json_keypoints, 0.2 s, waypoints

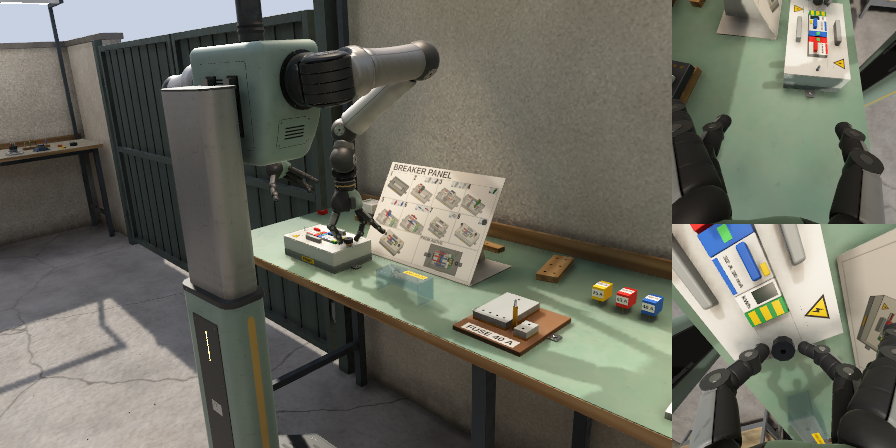R 306 -27 89, 0 -1 -100, 92 -39 0, 33, tips 0 -26 145, 23 103 129, 0 24 147, -23 101 131. L 399 337 153, -2 -69 -73, -100 5 -2, 123, tips 0 71 145, 23 -103 129, 0 -70 147, -23 -102 129. Base. Camera -753 -1122 603, 65 70 -29, 72 -69 -6
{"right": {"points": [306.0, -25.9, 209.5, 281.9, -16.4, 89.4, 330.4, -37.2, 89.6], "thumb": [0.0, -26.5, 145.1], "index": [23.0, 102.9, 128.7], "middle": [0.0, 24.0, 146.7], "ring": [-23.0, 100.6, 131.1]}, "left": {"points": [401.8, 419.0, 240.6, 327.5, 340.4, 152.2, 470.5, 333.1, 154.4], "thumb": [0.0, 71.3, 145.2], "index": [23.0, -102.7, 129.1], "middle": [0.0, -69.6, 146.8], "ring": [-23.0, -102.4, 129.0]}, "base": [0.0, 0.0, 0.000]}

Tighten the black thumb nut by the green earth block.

{"right": {"points": [306.3, -26.4, 210.2, 284.3, -21.2, 90.2, 327.4, -32.1, 90.1], "thumb": [0.0, -21.5, 145.1], "index": [23.0, 102.5, 129.2], "middle": [0.0, 19.1, 146.7], "ring": [-23.0, 103.0, 128.8]}, "left": {"points": [401.9, 418.7, 241.0, 327.8, 340.1, 152.5, 470.6, 332.9, 154.8], "thumb": [0.0, 71.7, 145.6], "index": [23.0, -102.0, 129.0], "middle": [0.0, -69.3, 147.1], "ring": [-23.0, -102.4, 128.9]}, "base": [0.0, -0.1, 0.000]}
